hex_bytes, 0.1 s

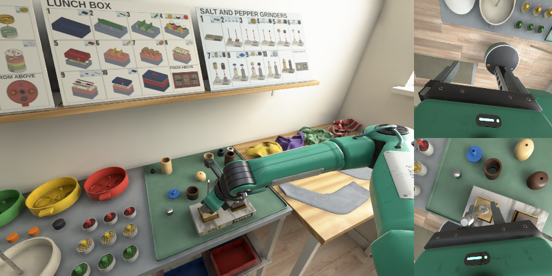R 3 492 393, -38 87 30, 62 0 78, 37. L -460 232 28, 0 100 0, 93 0 37, 110. Base. Head -22 30. Camera 567, 0 50 86, 100 0 0

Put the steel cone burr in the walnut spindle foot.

8218057C7800800800AAC800800800800800800000800800800800800
